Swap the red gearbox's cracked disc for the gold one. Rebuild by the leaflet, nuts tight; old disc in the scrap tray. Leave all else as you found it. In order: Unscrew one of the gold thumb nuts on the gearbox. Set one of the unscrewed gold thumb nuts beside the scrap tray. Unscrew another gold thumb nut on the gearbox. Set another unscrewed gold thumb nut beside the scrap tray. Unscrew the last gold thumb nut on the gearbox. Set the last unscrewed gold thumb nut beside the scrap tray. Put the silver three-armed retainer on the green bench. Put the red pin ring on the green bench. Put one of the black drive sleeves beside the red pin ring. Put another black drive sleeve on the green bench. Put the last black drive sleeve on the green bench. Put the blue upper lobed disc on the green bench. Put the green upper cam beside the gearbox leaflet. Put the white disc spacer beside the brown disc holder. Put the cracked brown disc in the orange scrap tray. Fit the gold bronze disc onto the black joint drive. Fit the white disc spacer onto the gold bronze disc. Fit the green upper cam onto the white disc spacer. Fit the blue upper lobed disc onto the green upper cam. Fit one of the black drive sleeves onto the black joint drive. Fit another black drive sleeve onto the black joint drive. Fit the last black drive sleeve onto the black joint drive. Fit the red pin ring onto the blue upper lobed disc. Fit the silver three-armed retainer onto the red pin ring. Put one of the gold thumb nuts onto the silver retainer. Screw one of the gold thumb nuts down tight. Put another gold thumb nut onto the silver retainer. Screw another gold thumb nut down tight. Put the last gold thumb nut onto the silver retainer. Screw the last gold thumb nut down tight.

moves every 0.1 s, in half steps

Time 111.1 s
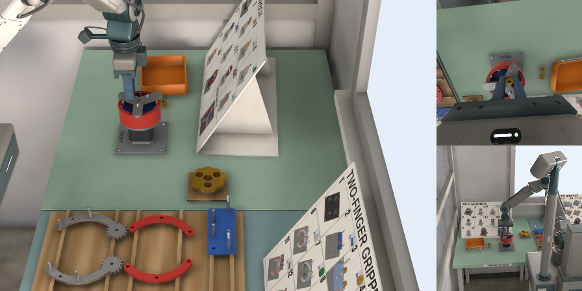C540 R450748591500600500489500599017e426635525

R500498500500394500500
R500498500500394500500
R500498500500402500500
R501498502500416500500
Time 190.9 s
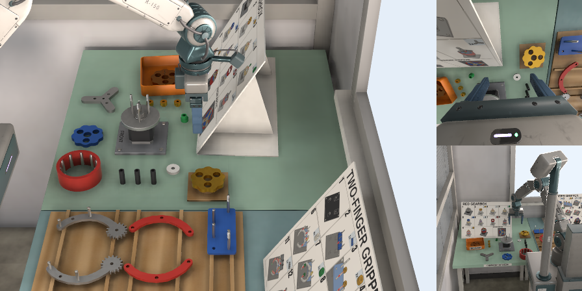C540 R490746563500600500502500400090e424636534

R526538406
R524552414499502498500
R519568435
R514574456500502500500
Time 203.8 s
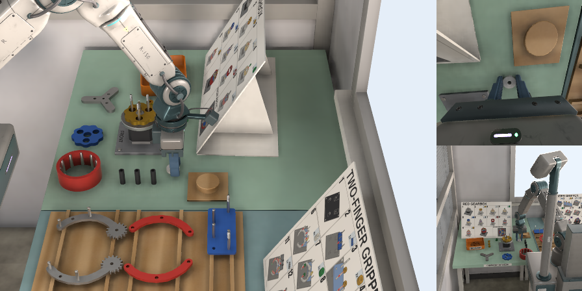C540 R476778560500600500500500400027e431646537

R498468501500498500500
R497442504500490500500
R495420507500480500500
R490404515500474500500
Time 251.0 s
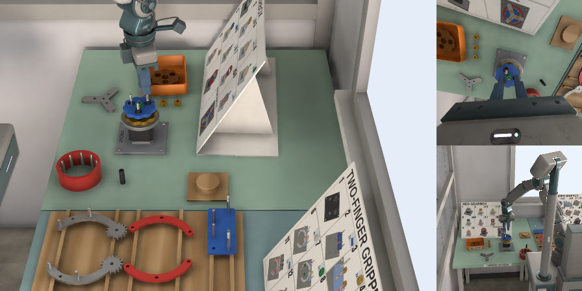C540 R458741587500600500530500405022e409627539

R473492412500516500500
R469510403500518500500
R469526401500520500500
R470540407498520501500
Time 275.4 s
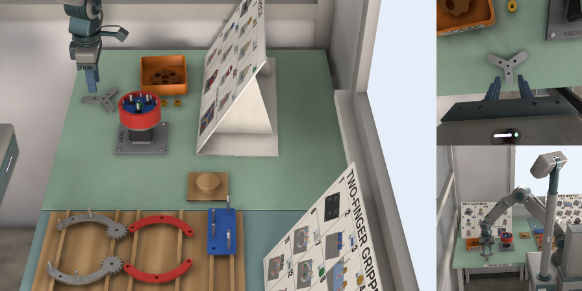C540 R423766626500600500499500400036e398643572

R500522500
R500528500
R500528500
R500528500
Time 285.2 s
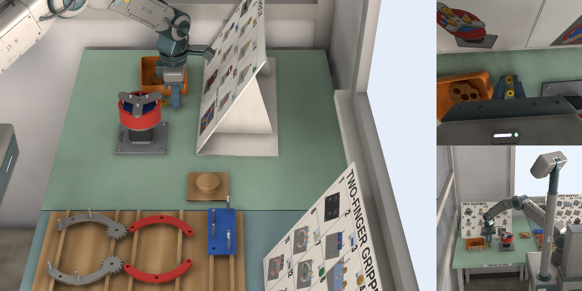C540 R474777621500600500500500400017e425667569

R500486500500496500500
R500470500500486500500
R499458498500456500500
R498452496500422500500
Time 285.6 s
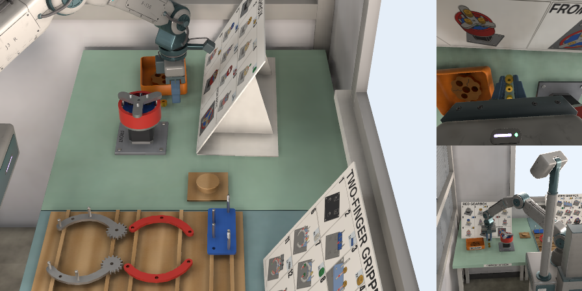C540 R474772621500600500515500401017e425664567

R496450493500404500500
R492452490500398500500
R491454487498394501500
R490456485497394499500
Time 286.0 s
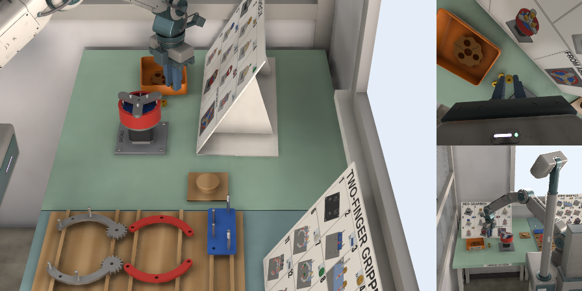C540 R473762619500600500579500438017e427657560

R489456483500396500500
R485458481500394500500
R484460479500394500500e513474452
R480462477500394500500e512476450
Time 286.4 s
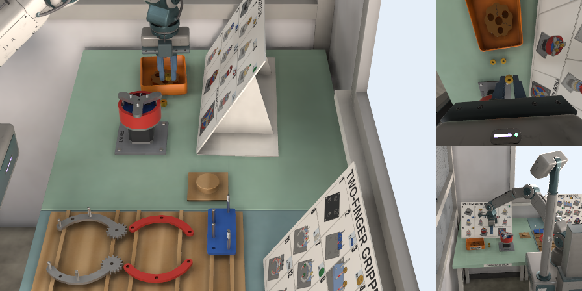C540 R470753616500600500599500512017e429651550

R479464475498396501500e508476452
R478466473497396499500
R477470471500394500500
R476474468500394500500
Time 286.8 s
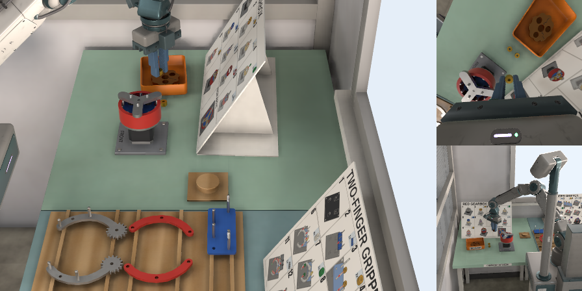C540 R465745610500600500562500579017e430645540

R475474466500394500500
R473478467498396501500
R472480465498396501500
R472484465498394501500
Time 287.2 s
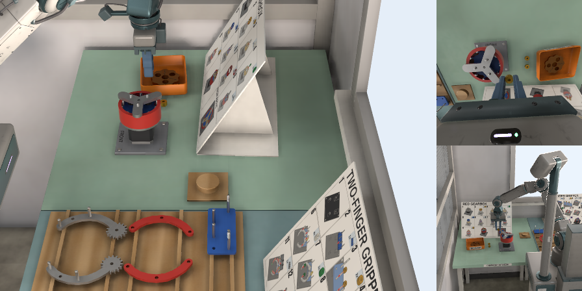C540 R460740603500600500488500599017e431642530

R471488464500394500500
R471494464500396500500
R470500462498396501500
R472508465498404501500e517514452
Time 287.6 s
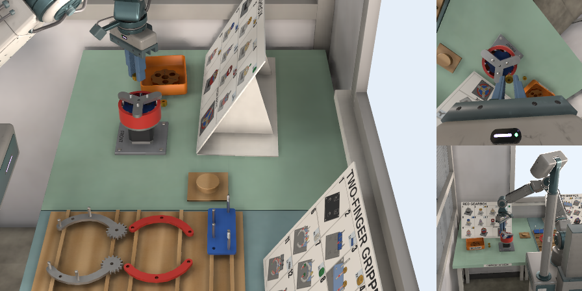C540 R453739595500600500422500562017e432640519

R479518475499440503500e516514466
R489522483501478502500e508508486
R494516494e503502496
Re502502499
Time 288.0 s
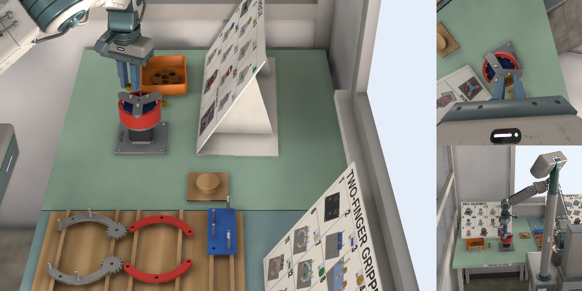C540 R450742591500600500408500539017e434642515

hold
hold
R500502500
R502506499
R502510499499500498500
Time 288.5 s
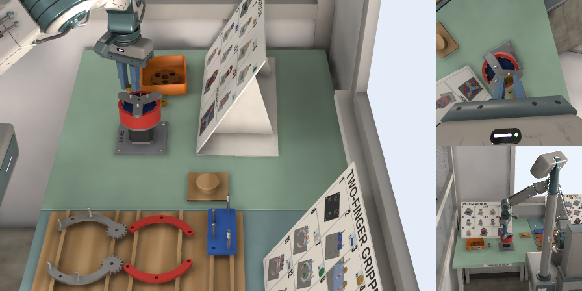C540 R451743591500600500408500539017e435643515

R500510500
R500510500
R500510500
R500510500
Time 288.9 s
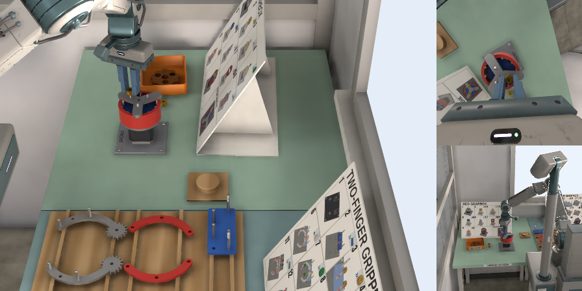C540 R451745591500600500408500539017e435644516

R500510500
R499508498
hold
R499500498
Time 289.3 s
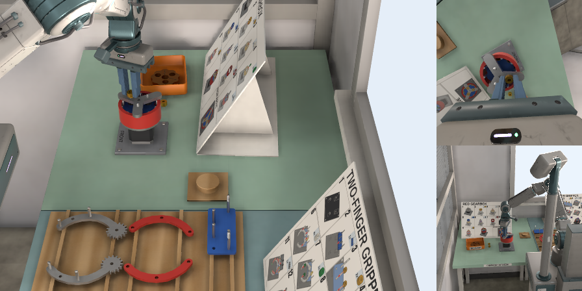C540 R451747591501600500408500539017e436644516

hold
hold
R499502498500536500500
R501502497500574500500
R501502497500598500500
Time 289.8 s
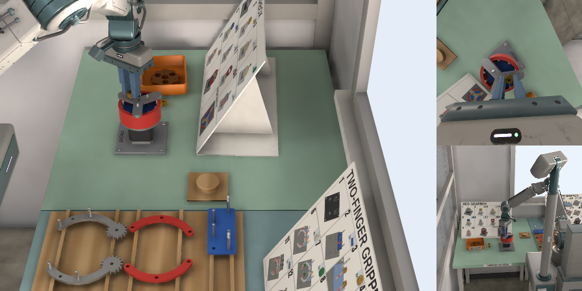C540 R451747591500600500421500561017e434642518

R499502498500606500500
R499502498500610500500
R499502498500610500500
R499502498500610500500
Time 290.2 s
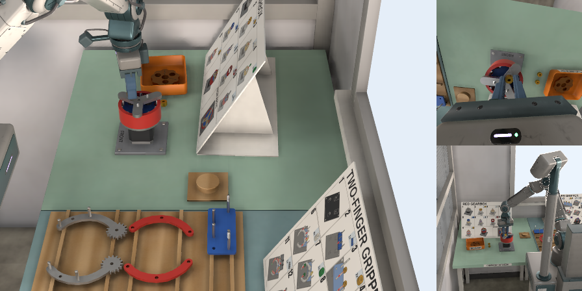C540 R451747591500600500488500599017e428637523

R499502498502612499500
R497502499502612499500
R498500501502610499500
R498500501500608500500
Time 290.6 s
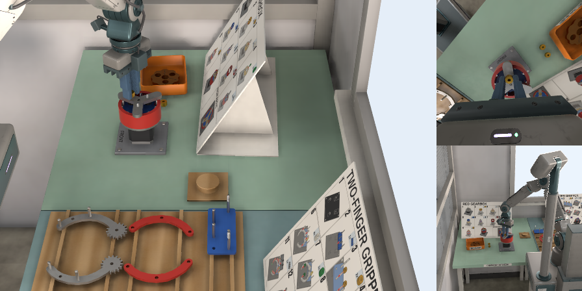C540 R451747590500600500565500576017e421632529

R498500501503610501500
R498500501502610499500
R499500503502610499500
R499500503502608499500
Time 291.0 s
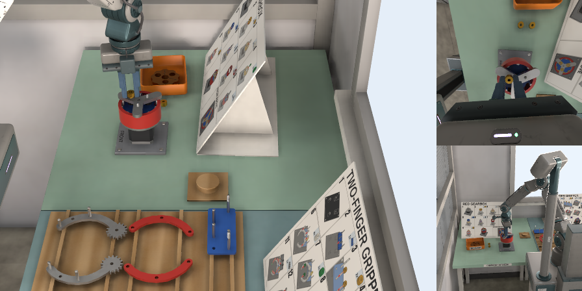C540 R450747590500600500600500505017e415630535

R499500503502608499500
R502500504502610499500
R502500504502610499500
R502500504502610499500
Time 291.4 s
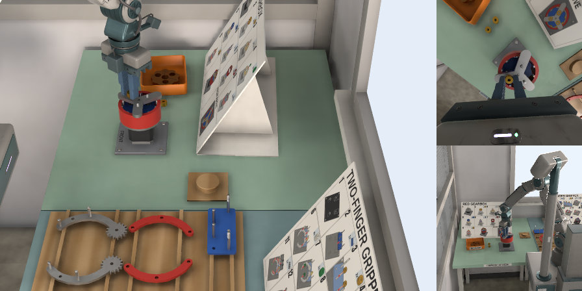C540 R450747590500600499572500431017e410628541

R502502504502610499500
R502502504502610499500
R504502503502610499500
R504502503502608499500
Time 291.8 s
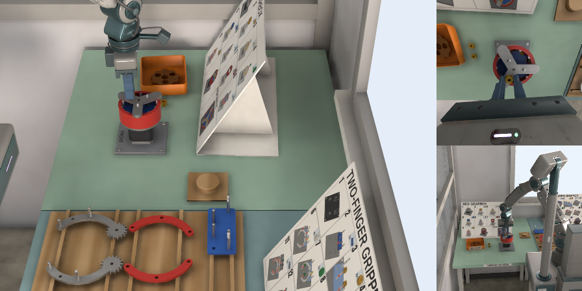C540 R450747590499600499499499400017e405628546

R503502501502608499500
R503502501502610499500
R503502501502610499500
R502502499502610499500
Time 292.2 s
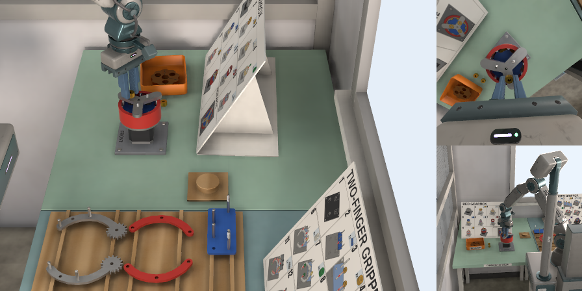C540 R450748591499600500426499432017e400628551

R502502499502610499500
R502502499500610500500
R502502499500608500500
R501502497500608500500
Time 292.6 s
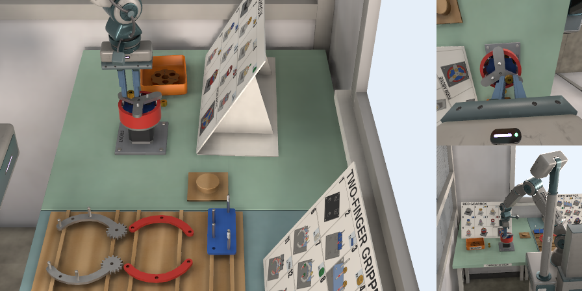C540 R450748591500600500400500507017e395629557

R501502497500608500500
R501502497500602500500
R499502498500588500500
R499502498500552500500
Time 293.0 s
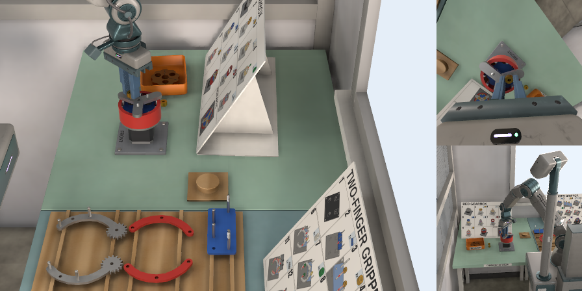C540 R451748591500600500431500573017e390631562

hold
hold
hold
R499502498500500500511
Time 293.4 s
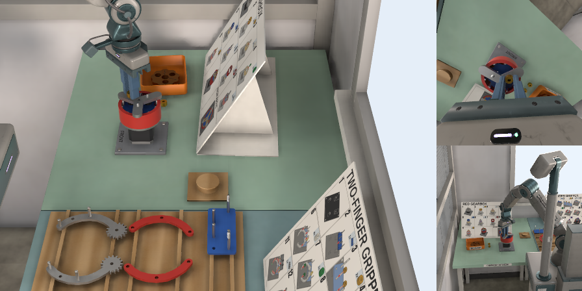C540 R451748591501600500437500578017e390631563

hold
hold
hold
R500500500500480500500
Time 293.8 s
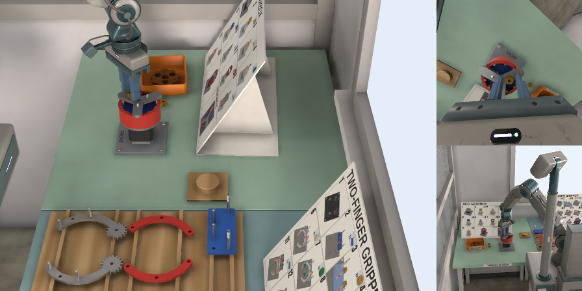C540 R451748590501600500436500577028e390631563

R500500500498444501500
R500500500498416501500
R500498500500400500500
R500498500500392500500
